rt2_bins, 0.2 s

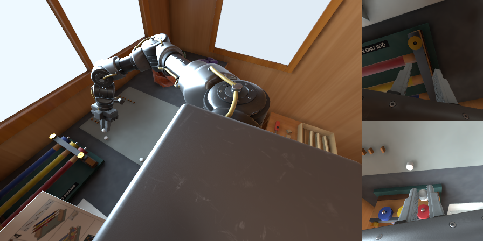R 597 -259 120, 9 42 -90, -99 -2 -11, 18. L 649 234 159, 0 0 -100, 53 85 0, 40. Base. Head -64 53. Camera 83 -67 705, 26 -55 -80, -90 -44 0

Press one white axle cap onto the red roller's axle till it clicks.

0 135 151 131 155 135 125 255 132 128 126 128 128 157 162 128 128 128 128 128
